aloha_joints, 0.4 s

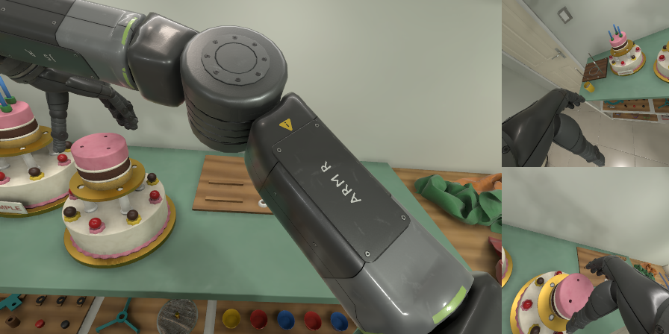R joints 124 -4 -103 46 -97 111 -74, 613 -54 242, 0 0 -100, 41 -91 0, 96, tips 15 -12 123, 21 106 124, 4 106 125, -13 107 122, -27 101 104. L joints 149 65 -98 94 96 -94 29, 462 373 355, 0 0 -100, -100 0 0, 96, tips 15 12 123, 21 -106 124, 4 -106 125, -13 -107 122, -28 -104 102. Torso joints 198. Base. Head -35 30. Camera 141 -49 477, 63 -50 -59, -57 -82 8
[2.605, 1.140, -1.719, 1.643, 1.678, -1.640, 0.499, 1.00, 0.015, 0.012, 0.123, 0.021, -0.106, 0.124, 0.004, -0.106, 0.125, -0.013, -0.107, 0.122, -0.028, -0.104, 0.102, 2.164, -0.069, -1.797, 0.803, -1.697, 1.937, -1.295, 1.00, 0.015, -0.012, 0.123, 0.021, 0.106, 0.124, 0.004, 0.106, 0.125, -0.013, 0.107, 0.122, -0.027, 0.101, 0.104, 0.198, 0.000, 0.000, 0.000, -0.608, 0.519]

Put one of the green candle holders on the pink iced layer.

[2.604, 1.139, -1.719, 1.642, 1.678, -1.639, 0.499, 1.00, 0.015, 0.012, 0.123, 0.021, -0.106, 0.124, 0.004, -0.106, 0.125, -0.013, -0.107, 0.122, -0.028, -0.104, 0.102, 2.204, -0.117, -1.794, 0.684, -1.697, 1.964, -1.390, 1.00, 0.015, -0.012, 0.123, 0.021, 0.107, 0.124, 0.004, 0.107, 0.125, -0.013, 0.107, 0.122, -0.028, 0.105, 0.102, 0.198, 0.000, 0.000, 0.000, -0.608, 0.519]
